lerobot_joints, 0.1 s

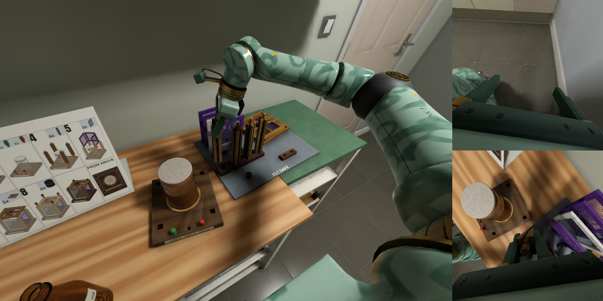R joints 96 49 -80 98 -113 95 -46, 535 -195 1030, 13 31 -94, 91 -40 0, 26. L joints -5 26 -55 40 70 -64 17, -97 336 468, -71 -1 -71, 12 98 -13, 110. Torso joints 311. Base. Head -27 44. Camera 149 -37 1350, 64 -32 -70, -45 -89 0
{"right_j1.pos": 95.9, "right_j2.pos": 48.6, "right_j3.pos": -80.4, "right_j4.pos": 98.0, "right_j5.pos": -112.9, "right_j6.pos": 94.6, "right_j7.pos": -45.6, "right_grip.pos": 23, "left_j1.pos": -5.0, "left_j2.pos": 25.6, "left_j3.pos": -54.7, "left_j4.pos": 40.2, "left_j5.pos": 69.9, "left_j6.pos": -63.7, "left_j7.pos": 17.2, "left_grip.pos": 100, "t1.pos": 311.0, "forward.pos": 0.0, "left.pos": 0.0, "turn_left.pos": 0.0, "pan.pos": -26.6, "tilt.pos": 44.3}

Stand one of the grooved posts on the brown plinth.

{"right_j1.pos": 98.3, "right_j2.pos": 40.6, "right_j3.pos": -80.7, "right_j4.pos": 92.9, "right_j5.pos": -112.4, "right_j6.pos": 96.5, "right_j7.pos": -47.1, "right_grip.pos": 14, "left_j1.pos": -5.0, "left_j2.pos": 25.5, "left_j3.pos": -54.7, "left_j4.pos": 40.1, "left_j5.pos": 69.9, "left_j6.pos": -63.7, "left_j7.pos": 17.2, "left_grip.pos": 100, "t1.pos": 311.0, "forward.pos": 0.0, "left.pos": 0.0, "turn_left.pos": 0.0, "pan.pos": -26.6, "tilt.pos": 44.3}
